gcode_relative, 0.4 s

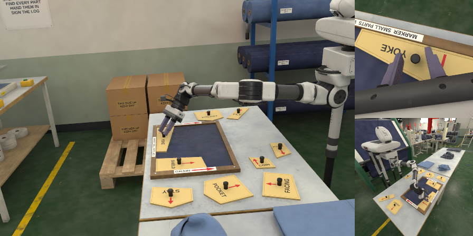R 947 -140 44, 56 30 -77, 47 -88 0, 40. Base. Camera 899 1260 647, -1 -93 -36, -100 4 -7

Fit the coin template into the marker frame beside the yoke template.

G91 G1 X-56.8 Y41.3 Z29.3 A-0.1 B-0.2 C8.9 S39.7
